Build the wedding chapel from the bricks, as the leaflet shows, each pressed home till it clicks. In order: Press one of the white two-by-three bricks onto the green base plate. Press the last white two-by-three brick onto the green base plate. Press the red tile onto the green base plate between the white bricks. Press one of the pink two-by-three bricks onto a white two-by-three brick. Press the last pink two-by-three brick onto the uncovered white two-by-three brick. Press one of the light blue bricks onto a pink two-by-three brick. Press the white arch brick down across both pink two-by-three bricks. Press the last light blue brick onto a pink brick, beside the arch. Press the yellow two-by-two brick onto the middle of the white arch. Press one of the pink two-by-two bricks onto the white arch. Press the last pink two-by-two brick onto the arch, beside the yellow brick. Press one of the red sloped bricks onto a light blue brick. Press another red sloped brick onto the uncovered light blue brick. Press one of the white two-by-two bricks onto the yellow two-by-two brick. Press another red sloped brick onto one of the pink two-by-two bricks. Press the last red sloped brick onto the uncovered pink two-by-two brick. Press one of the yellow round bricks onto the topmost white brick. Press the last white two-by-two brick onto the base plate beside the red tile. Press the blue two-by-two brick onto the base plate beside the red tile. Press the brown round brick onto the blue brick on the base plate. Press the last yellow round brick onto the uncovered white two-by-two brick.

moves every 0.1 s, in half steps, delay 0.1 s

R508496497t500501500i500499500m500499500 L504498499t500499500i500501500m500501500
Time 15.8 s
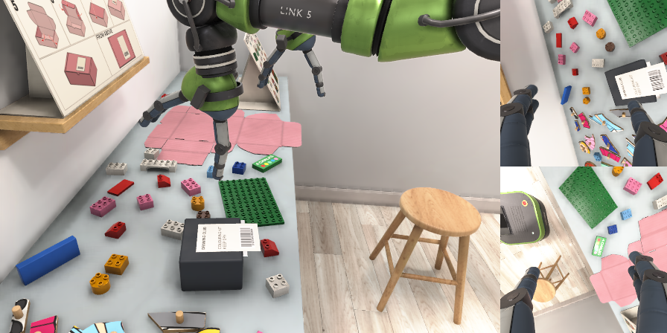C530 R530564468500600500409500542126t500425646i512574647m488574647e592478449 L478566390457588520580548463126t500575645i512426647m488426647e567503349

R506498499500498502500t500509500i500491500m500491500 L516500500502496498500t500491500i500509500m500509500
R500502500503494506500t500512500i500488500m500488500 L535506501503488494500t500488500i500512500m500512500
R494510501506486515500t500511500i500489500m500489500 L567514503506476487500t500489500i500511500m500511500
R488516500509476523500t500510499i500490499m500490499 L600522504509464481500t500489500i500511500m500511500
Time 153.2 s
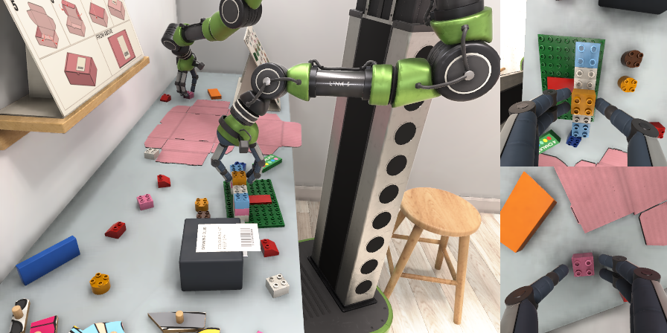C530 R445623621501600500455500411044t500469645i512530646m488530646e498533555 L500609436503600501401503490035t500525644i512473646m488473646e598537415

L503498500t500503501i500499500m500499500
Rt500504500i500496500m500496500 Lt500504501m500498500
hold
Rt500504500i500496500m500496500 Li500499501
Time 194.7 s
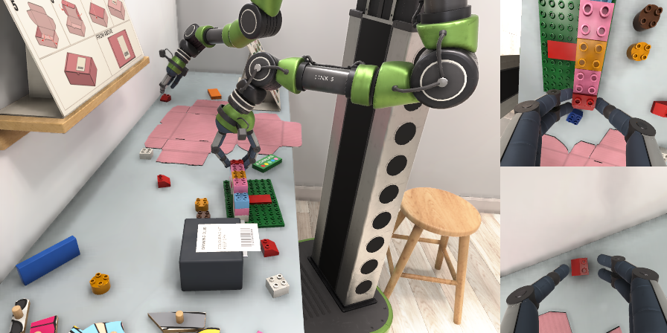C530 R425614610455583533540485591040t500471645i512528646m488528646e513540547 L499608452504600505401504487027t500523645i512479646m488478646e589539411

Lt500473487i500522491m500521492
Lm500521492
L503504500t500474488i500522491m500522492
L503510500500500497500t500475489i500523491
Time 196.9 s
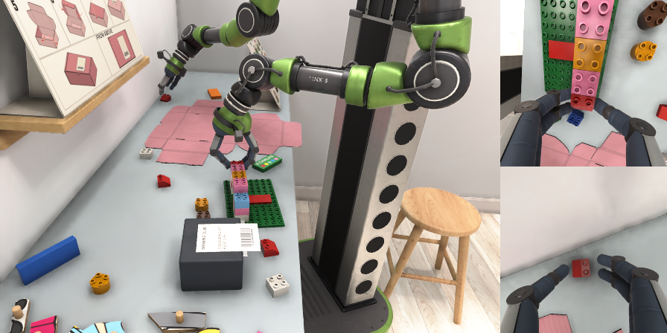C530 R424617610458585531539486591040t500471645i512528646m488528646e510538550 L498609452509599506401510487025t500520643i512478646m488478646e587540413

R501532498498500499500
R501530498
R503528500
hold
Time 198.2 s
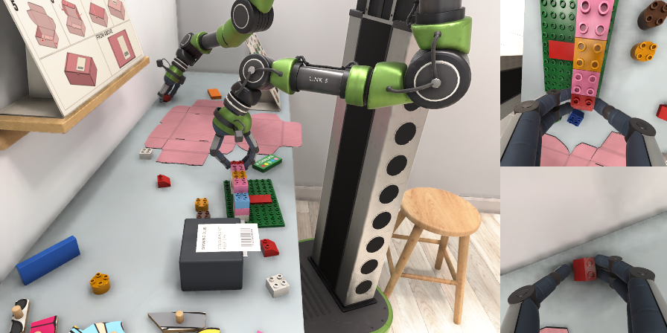C530 R423624610458586530539487591033t500474645i512523646m488524646e507537553 L498609452509599506401510487025t500520643i512478646m488478646e587540413

Ri500495500m500496500
Rt500504500i500495500m500496500
Ri500501500m500496500
Rt500499500i500501500m500496500
Rt500502500i500497499m500499500
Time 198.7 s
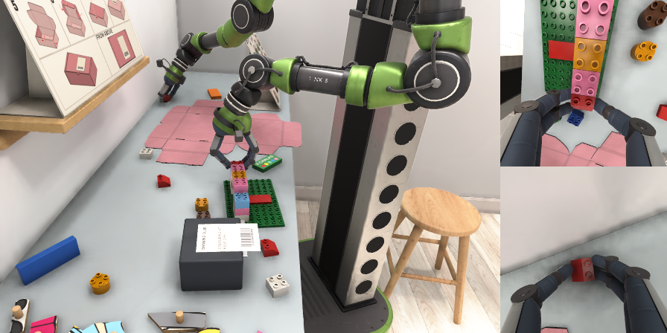C530 R423624610459586531539486591027t500476645i512520647m488520646e507537553 L498609452509599506401510487025t500520643i512478646m488478646e587540413

Rt500503499m500499499
hold
Rm500498499
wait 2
R508502499501492498500 Lt500487496i500512497m500512497
R517502497500480497500 Lt500499500i500501500m500501500
R531502495500464497500 Lt500501500i500499500m500499500
R542502493500450497500 Lt500502500i500497500m500497500
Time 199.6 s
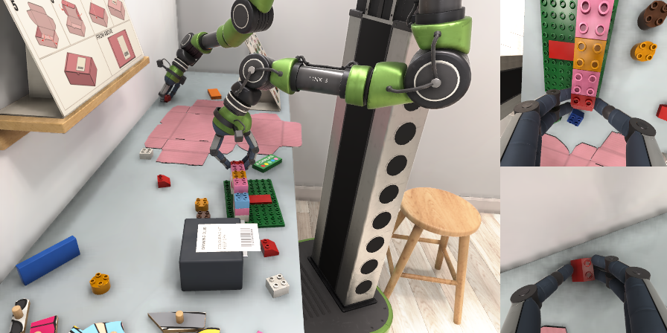C530 R424624610457586528534486593026t500476645i512520647m488520646e507537554 L498609452509599506401510487027t500521644i512477646m488477646e587540413

R549502493498440499500 Lt500503500i500497500m500497500
R550502491500438500500 Lt500503500i500497500m500497500
R545502492500446500500
R536502491500458500500t500501500 Lt500502500i500498500m500498500
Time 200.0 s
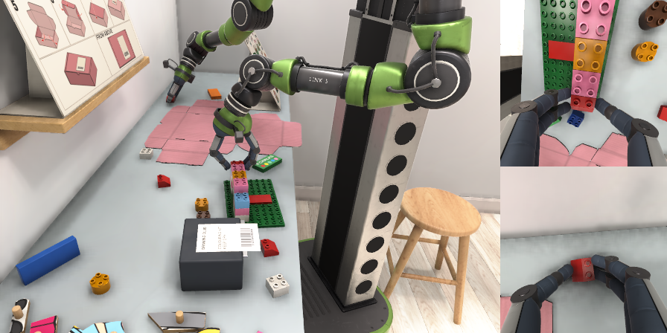C530 R431624609451586514504486599026t500477645i512520647m488520646e507535558 L499610452509599506401510487034t500525644i512474646m488474646e587540413

R523500494500474500500i500499500m500499500 Lt500503501i500498500
R515500496500486500500t500499500i500501500m500501500 Lt500503501m500498500
Rt500498500i500502500m500502500 Lt500503501
Rt500496500i500504500m500504500 Li500499500
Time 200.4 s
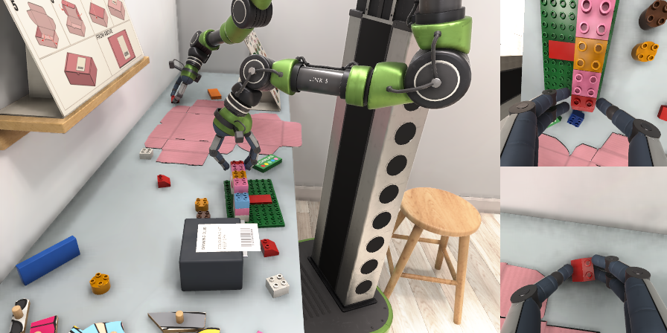C530 R434624608449586507489486598028t500476645i512521647m488521646e507535560 L499610452509599506401510487039t500528644i512472646m488472646e587540413

Rt500495500i500505500m500505500 Lt500502501
Rt500493501i500507500m500506500
R502500497t500492501i500505500
Rt500491502m500503500
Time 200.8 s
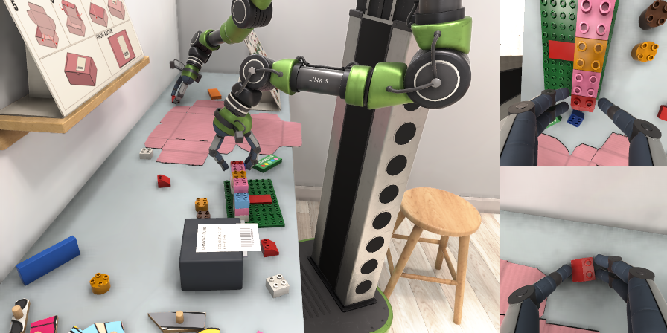C530 R434624608449586506489486598036t500473644i512526647m488526646e507535560 L499610452509599506401510487041t500530645i512471646m488471646e587540413

Rt500491502
R502500497t500490501i500502500m500502500
R502486497t500490501m500502500
R502470497498502499500t500491501
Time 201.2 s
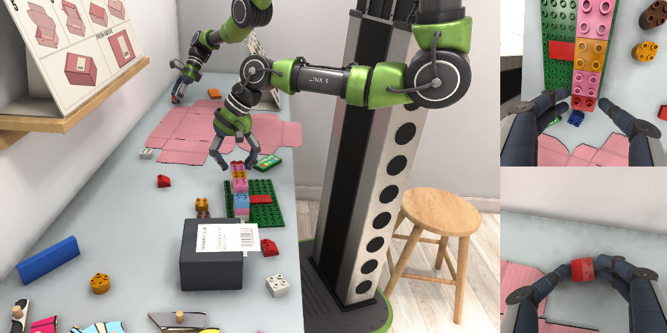C530 R434624608449586506489486598044t500468645i512529647m488529646e507535560 L499610452509599506401510487042t500530645i512471646m488471646e587540413

R501458498493512495500t500494501
R501452498484528491500t500505500
R501462498473546486500t500507499
R500472500467562481500t500507499
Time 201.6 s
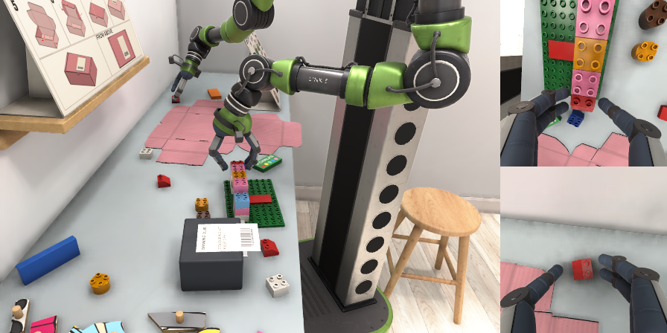C530 R434618608452588506497491600050t500463646i512530647m488530646e509536557 L499610452509599506401510487042t500530645i512471646m488471646e587540413

R500482500463572479500
R500486500464576478500t500502500
R500488500467578477500
R501488498470580477500
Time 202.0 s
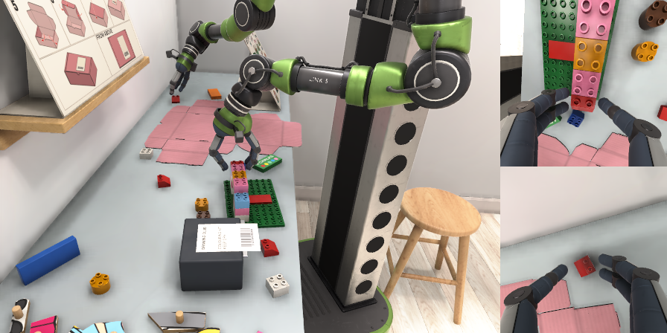C530 R434615608465594505535508593044t500468645i512530647m488530646e509536556 L499610452509599506401510487042t500530645i512471646m488471646e587540413

R500488500473580476500
R500488497476582476500
R498488499480582476500
R500488497483584476500
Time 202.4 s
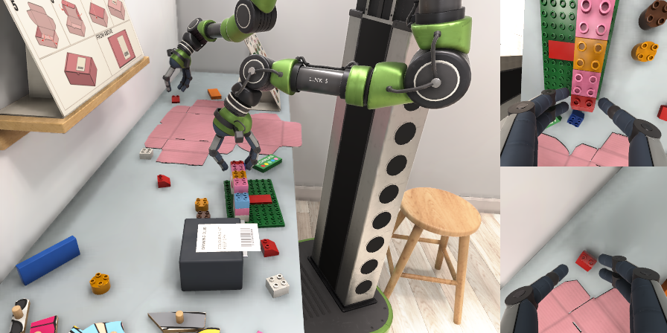C530 R434614608480598503573513567044t500469645i512530647m488530646e510538553 L499610452509599506401510487042t500530645i512471646m488471646e587540413

R498488499487580476500
R498488499489576478500
R500490500494562481500
R501492498496548485500
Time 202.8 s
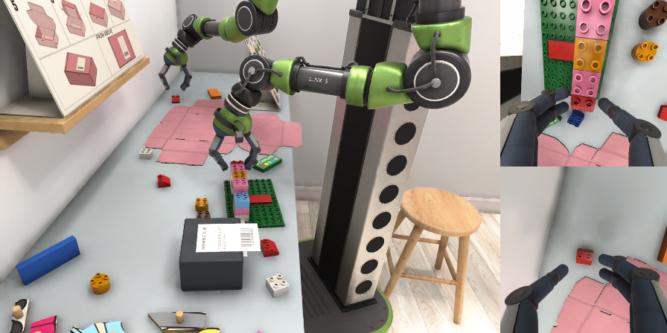C530 R434612608495600501596505528044t500469645i512530647m488530646e510538550 L499610452509599506401510487042t500530645i512471646m488471646e587540413

R501496498499530492500
hold
hold
hold
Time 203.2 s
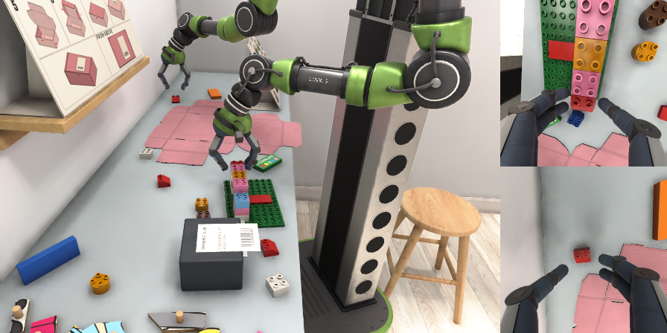C530 R434612608500600500599500512044t500469645i512530647m488530646e510539549 L499610452509599506401510487042t500530645i512471646m488471646e587540413

hold
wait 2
R501516498500496500500
R501534498500492500500
R500548497500492500500
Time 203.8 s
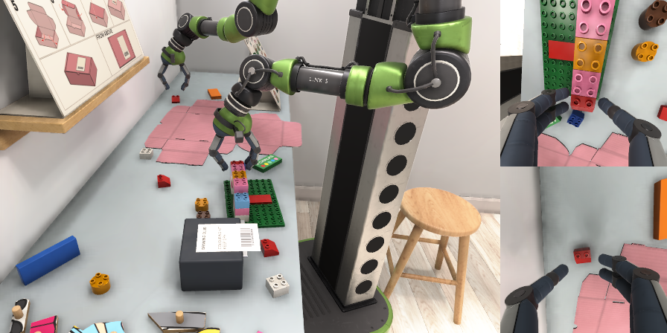C530 R434614608500600500599500513044t500469645i512530647m488530646e510538550 L499610452509599506401510487042t500530645i512471646m488471646e587540413

R501552498
R501550498
R501544498
R501530498
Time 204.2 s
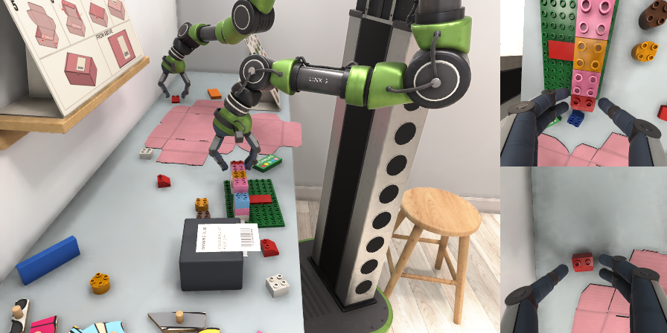C530 R434623608500600500599500515044t500469645i512530647m488530646e507537552 L499610452509599506401510487042t500530645i512471646m488471646e587540413

R503516500
hold
Rt500504500i500495500m500496500
Rt500505500m500495500
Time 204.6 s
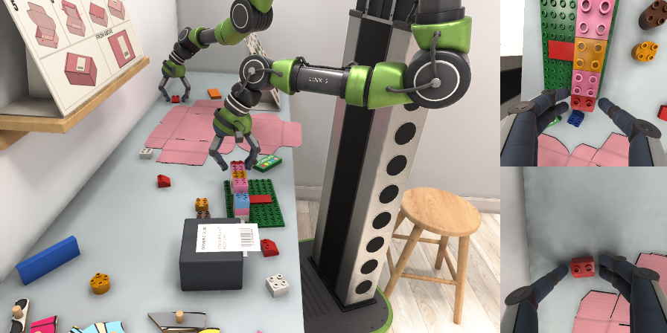C530 R434625608500600500599500515043t500470645i512529647m488529646e507537553 L499610452509599506401510487042t500530645i512471646m488471646e587540413

R501498498t500505500i500495500
Rt500505500i500495500m500495500
Rt500503499i500497499m500498499
Rt500510497i500492498m500493498
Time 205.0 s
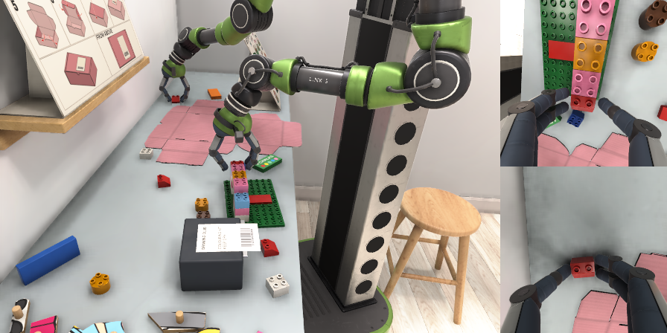C530 R434625608500600500599500515031t500475645i512523647m488524646e507537553 L499610452509599506401510487042t500530645i512471646m488471646e587540413

Rt500511497i500490498m500491498
Rt500511497i500490498m500491498
hold
Rt500509497
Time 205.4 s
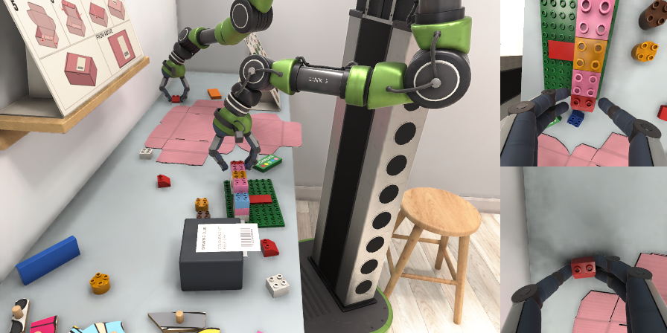C530 R434625608500600500599500515027t500478644i512522647m488522646e507537553 L499610452509599506401510487042t500530645i512471646m488471646e587540413

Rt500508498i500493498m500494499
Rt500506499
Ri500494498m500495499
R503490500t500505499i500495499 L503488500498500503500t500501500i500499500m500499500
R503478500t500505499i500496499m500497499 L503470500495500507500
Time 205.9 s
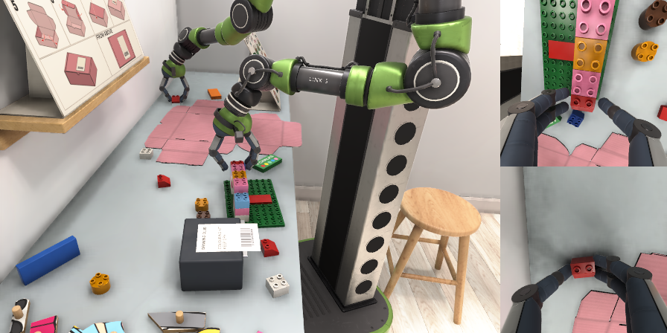C530 R434625608500600500599500515028t500477645i512521646m488522646e507537553 L499610452509599506401510487042t500530645i512471646m488471646e587540412

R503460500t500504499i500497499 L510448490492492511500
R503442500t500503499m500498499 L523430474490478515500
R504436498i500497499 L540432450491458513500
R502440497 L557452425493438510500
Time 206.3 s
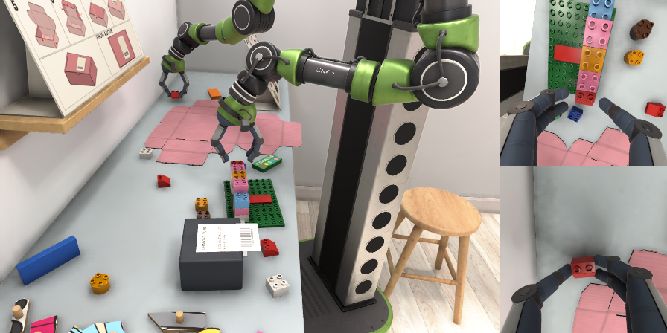C530 R434617608500600500599500515028t500477645i512522646m488522646e509538551 L501600449502600502403502477043t500531645i512471646m488470646e591538408

R502454497t500504499 L567476408495424504500
Rt500505499i500496499m500496500 L573490400497416500500
L572498397497412500500
Rt500506499i500495499m500495499 L568502396500412500500
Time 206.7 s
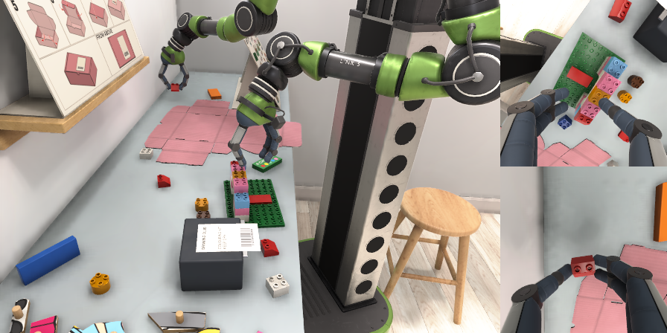C530 R434612608500600500599500515028t500477645i512522646m488522646e510538550 L512597433500600501422500438043t500531645i512471646m488470646e602533405

R502498501t500505499 L556512395499412502500
Rt500504499i500496499m500496499 L541522397498412499500
Rt500503499i500497499m500498499 L525534395498412499500
Rt500502499i500498499 L507546395498412499500
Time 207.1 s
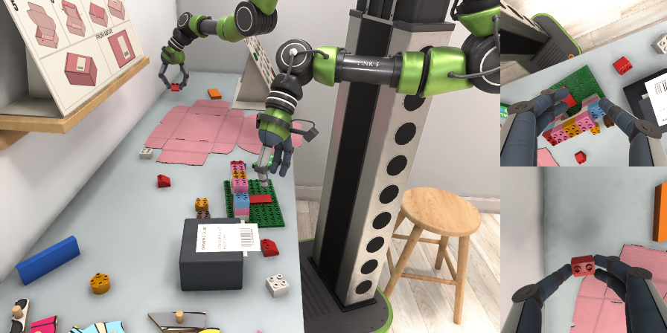C530 R434612608500600500599500515028t500477645i512522647m488522646e510538550 L519600417500600501461501408043t500531645i512471646m488470646e609531414

Rt500502500m500499500 L496552397498414499500
L488554402498418499500
Rt500504499i500497499m500497499 L488548413498428499500
Rt500505499 L489540429498442499500
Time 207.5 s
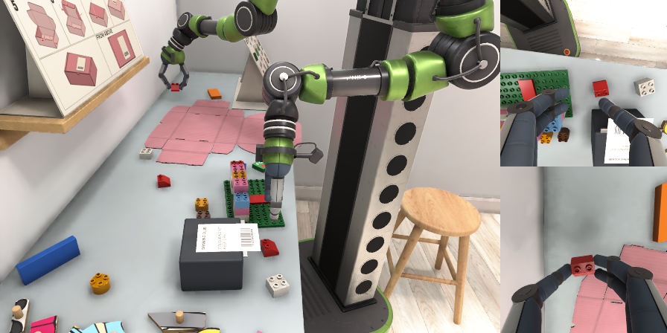C530 R434612608500600500599500515029t500476646i512522646m488523647e510538550 L518608401500600501506501400043t500531645i512471646m488470646e601536428

Rt500504499i500497500 L494526452498460499500
L497514473
Rt500503499 L501506488
hold
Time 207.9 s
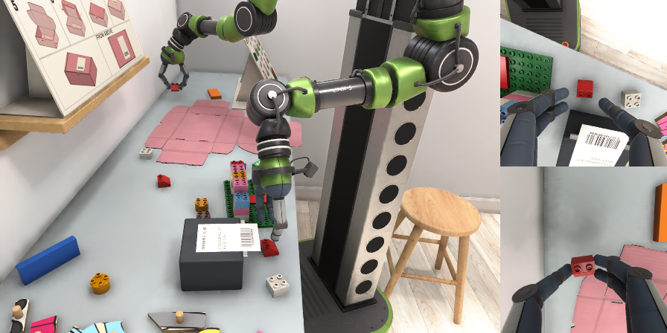C530 R434612608500600500599500515028t500477645i512522647m488522646e510538550 L517612395500600500523500403043t500531645i512471646m488470646e595538430

Rt500502499i500498499m500498500
hold
hold
Rt500503499i500497499m500497499
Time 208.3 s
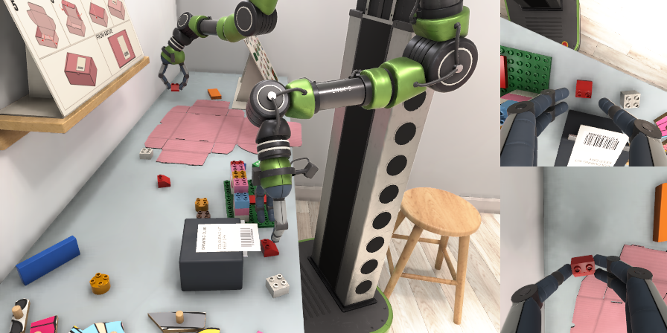C530 R434612608500600500599500515029t500477645i512522646m488522646e510538550 L517612395501600500523500403043t500531645i512471646m488470646e595538430

Rt500505499i500496499m500496499
hold
hold
L500518500
L498536499
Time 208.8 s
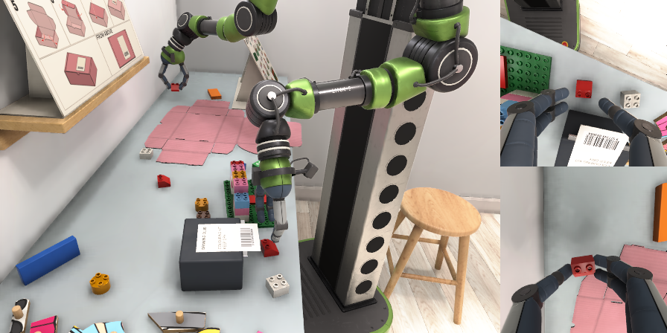C530 R434612608500600500599500515028t500477645i512522646m488522646e510538550 L517612395501600500523500403043t500531645i512471646m488470646e595538430

Rt500504499 L498552499502498501500
L498556499
Rt500503499m500497499 L500554497
Ri500497499 L501548498499500502500
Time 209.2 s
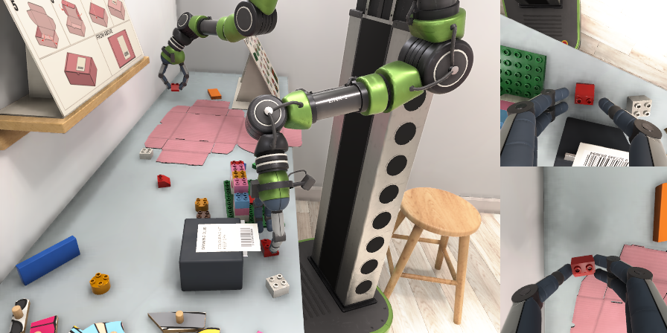C530 R434612608500600500599500515028t500477645i512522646m488522646e510538550 L516621395500600500524500403043t500531645i512471646m488470646e592539430

L503534500
Rt500504499
Rt500505499m500496499
Ri500496499 Lt500496500i500504500m500504500
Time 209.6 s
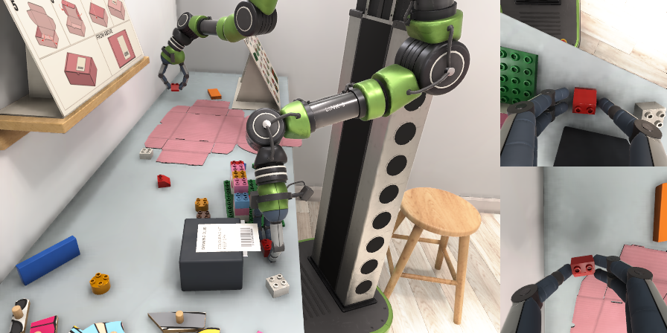C530 R434612608500600500599500515028t500477645i512522646m488522646e510538550 L517625395500600500524500403043t500531645i512471646m488470646e591539430

Lt500495500
Li500504500m500504500
Lt500495500i500504500m500504500
Lt500498500i500501500m500501500
Rt500504499 Lt500489497i500508498m500508498
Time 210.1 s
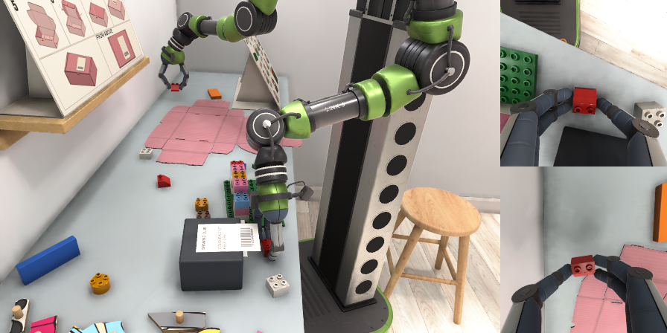C530 R434612608500600500599500515028t500477645i512522646m488522646e510538550 L516625395500600499524499403034t500527646i512475646m488475646e591539430

Ri500497499m500497499 Lt500479492i500515495m500515495
Ri500497500 Lt500475490i500519494m500519494
Lt500485494i500513496m500513496
Lt500490497i500510498m500510498
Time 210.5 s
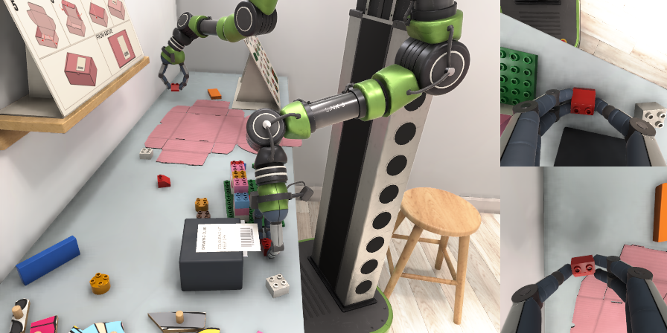C530 R434612608500600500599500515028t500477645i512522647m488522646e510538550 L517625395500600500524500403026t500521644i512478645m488478645e591539430

hold
Rt500503499 Lt500490498
Lt500491498i500509498m500509498
Ri500497499
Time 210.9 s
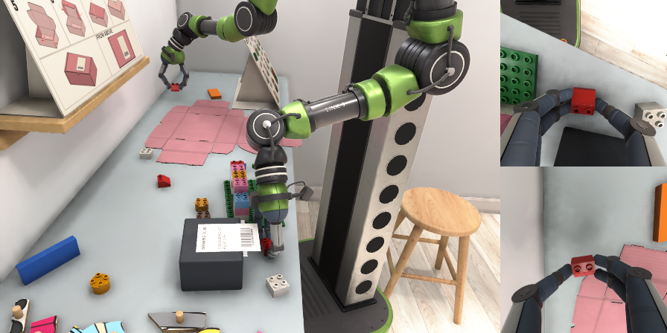C530 R434612608500600500599500515028t500477645i512522647m488522646e510538550 L517625395500600500524500403027t500522644i512478646m488478646e591539430

Lt500492497i500507498m500507498
R505496493500492500500 L501490498t500493498i500506499m500506499
R509496484500482500500 L501472498t500494499i500505499m500505499
R513494470500464500500t500504499 L503442502500504500500
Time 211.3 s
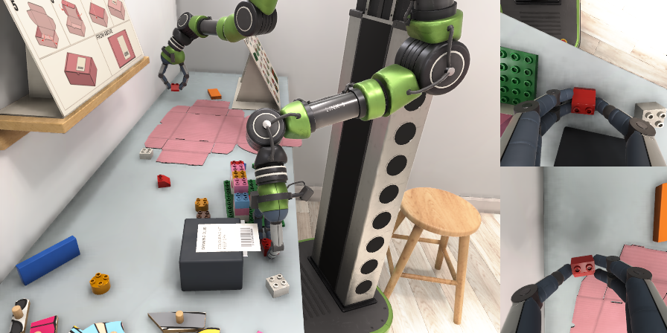C530 R434612608500600500599500517028t500477645i512522647m488522646e510538550 L516624395500600500524500403027t500522644i512478646m488478646e592539430

R521492453500446500500 L506414512500510500500t500495499
R527490441500428500500i500497499 L508390527500526500500i500504499m500504499
R531490431500416500500 L506376551500546500500t500496499m500503499
R534490426499410502500 L497368564500562500500t500497499i500503499
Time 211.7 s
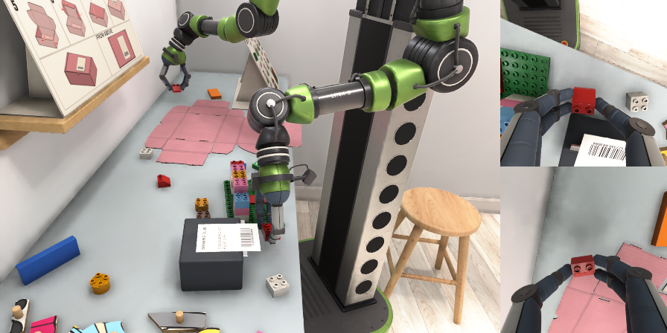C530 R437611601500600500589500546028t500477645i512522647m488522646e512539547 L517611398500600500516500401028t500522645i512478646m488478646e599537429

R534488424499408502500 L479366571501570498500
R532488423497408500500 L460364567501574498500t500498499i500502499m500503499
R532488423498408499500 L447364565501574498500t500497499i500503499
R531490424498408499500 L444366563502570501500t500496499
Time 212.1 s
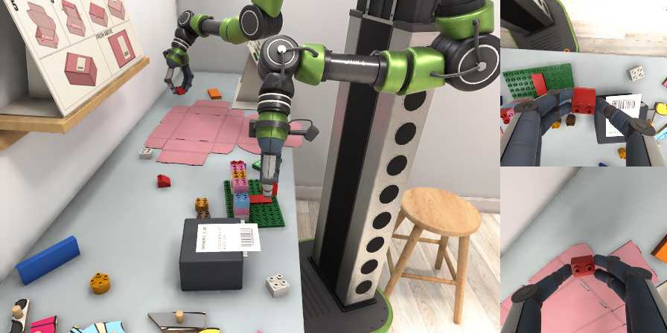C530 R442609588500600500555500583028t500477645i512522647m488522646e514540544 L513589409500600499478499402028t500523645i512478646m488478646e602535421

R533490425500408500500 L444372559502566501500t500494498i500505499m500504499
R523492428503408502500 L453388550502558501500t500493498m500505499
R509494435510410510500 L462412540500546500500t500492498i500506499m500506499
R490496441517412517500m500496499 L476440527500532500500t500493498
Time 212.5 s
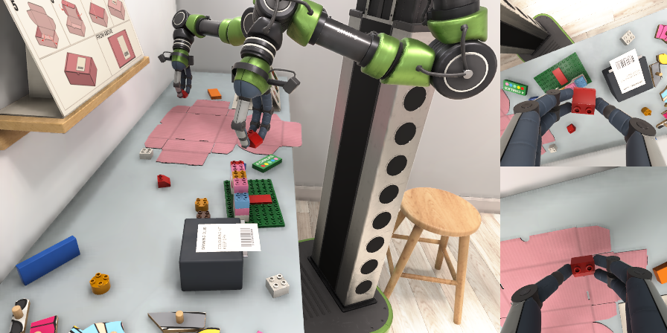C530 R447608577499600501507499600028t500477645i512522647m488522646e516541540 L504570418500600500445500416028t500523645i512478646m488478646e595538418

R480500445522414520500
R476498444524414522500
R480498442525414520500 L502496501t500495499i500505498m500505498
R485496438525412517500
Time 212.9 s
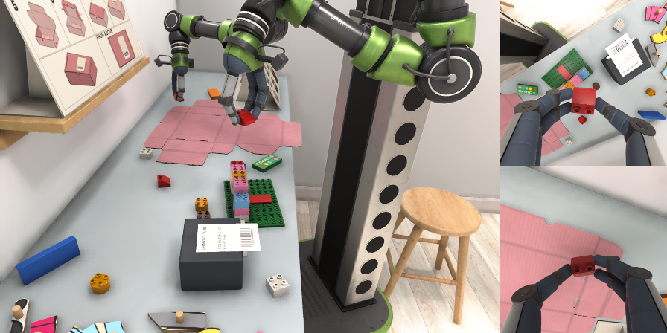C530 R443608568485598510461485591028t500477645i512522647m488522646e519542535 L502564420500600500437500423027t500522645i512478646m488478646e592539418

R490494434522412513500 Lt500496500i500504499m500504499
R495494431522410511500 Lt500495499
R500494427521410508500
R507492424521410505500
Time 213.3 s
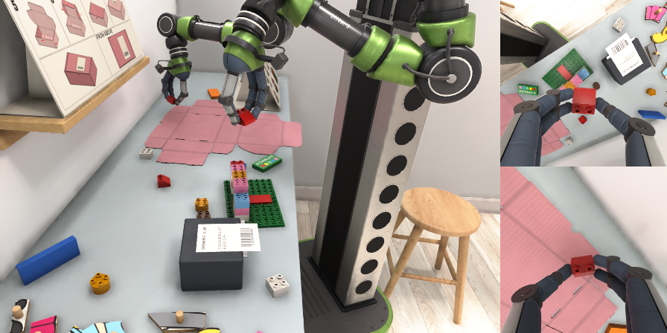C530 R441607558472595512425471559028t500477645i512522647m488522646e524543531 L502564420500600500437500422028t500523645i512478646m488478646e592539418

R512490423519410504500 Lt500496499
R519490421517408500500 Lt500497499i500503499m500503499
R524490417517408497500
R531490414516408494500
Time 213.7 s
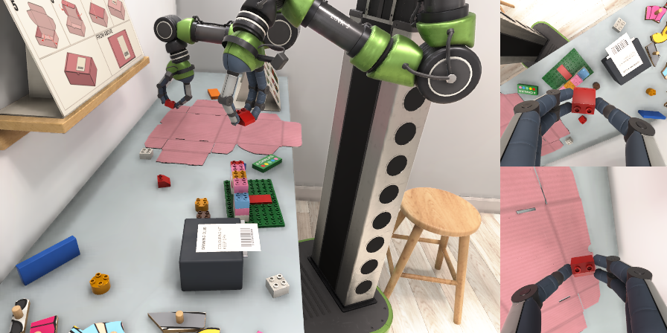C530 R442606545466594506407465512028t500477645i512522647m488522646e530543529 L502564420500600500437500422028t500523645i512478646m488478646e592539418

R538490412516410494500
R543490411516410491500 Lt500496499
R547488408516410491500
R553486407515408489500 Lt500495499i500504499m500504499
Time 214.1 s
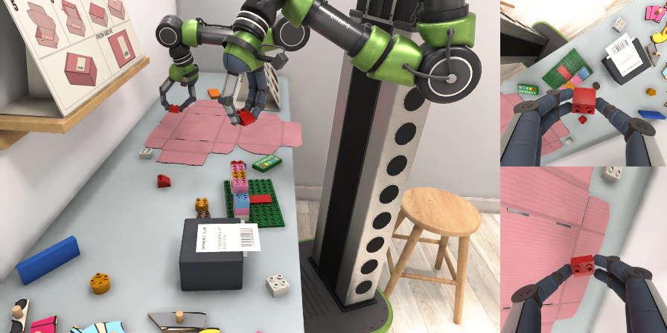C530 R447605532468595499411469468028t500477645i512522647m488522646e535543529 L502564420500600500437500422028t500523645i512478646m488478646e592539418

R557486408515408489500
R563486410515408489500
R566486412515410489500
R571486416514410488500
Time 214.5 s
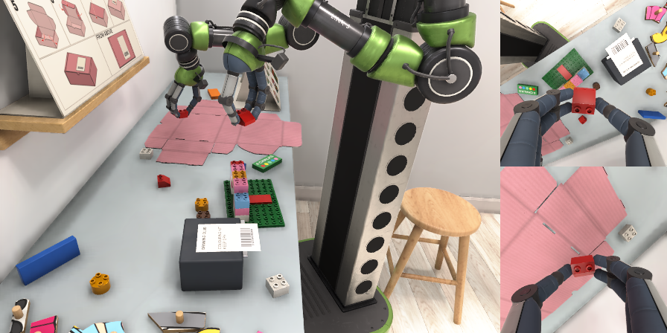C530 R457602515477597493442480421028t500477645i512522647m488522646e542542533 L502564420500600500437500422028t500523645i512478646m488478646e592539418

R573486417514410488500
R577486422515410486500 Lt500496499i500503499m500503499
R577484425515410486500
R580484431515410486500
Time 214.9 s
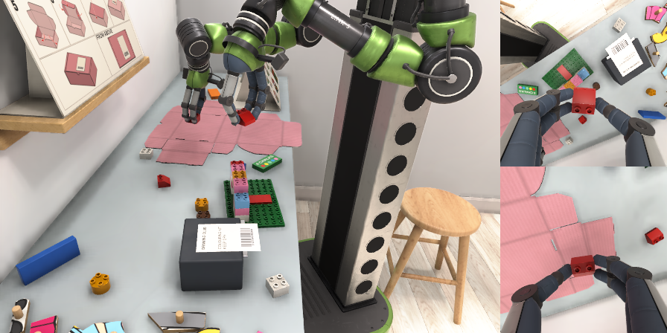C530 R469600502488599492486491401028t500477645i512522647m488522646e544541539 L502564420500600500437500422028t500523645i512478646m488478646e592539418

R581482437516410484500
R574484440515410489500
R562486436511408491500
R550488432506408495500 Lm500504499
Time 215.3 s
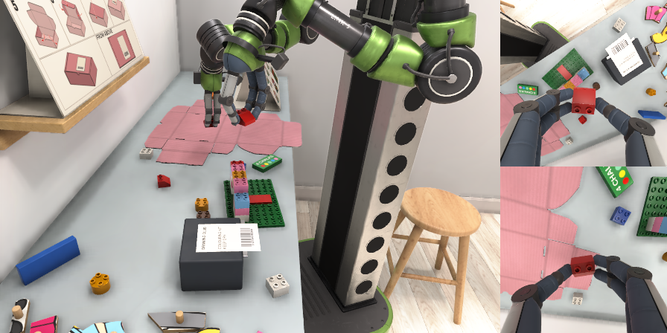C530 R482598492498600498536499407028t500477645i512522647m488522646e542541544 L502564420500600500437500422028t500523645i512478646m488478646e592539418

R541488428502408497500
R536490428500408500500
R534490426500408500500
R536490425500408500500
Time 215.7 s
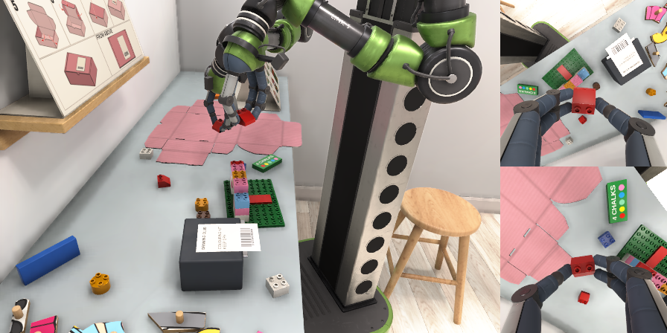C530 R488596480500600500577500436028t500477645i512522647m488522646e538541547 L502564420500600500437500422028t500523645i512478646m488478646e592539418

R534490424498408499500
R534490424497408500500
R533490425497406500500
R532490427497408500500
